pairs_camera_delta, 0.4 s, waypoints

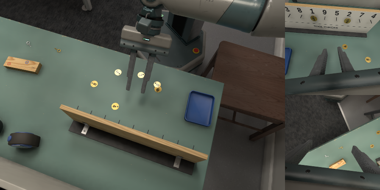R -290 -352 579, -1 39 92, 58 75 -31, 128. L -19 -25 591, -20 84 50, -98 -20 -6, 33. Camera 620, 1 -39 -92

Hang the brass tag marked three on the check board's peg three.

R: position x=+0 y=+0 z=+0 rotation rx=+0.0 ry=+0.1 rz=+0.0 | L: position x=-57 y=-62 z=+67 rotation rx=+31.9 ry=-9.2 rz=-22.3
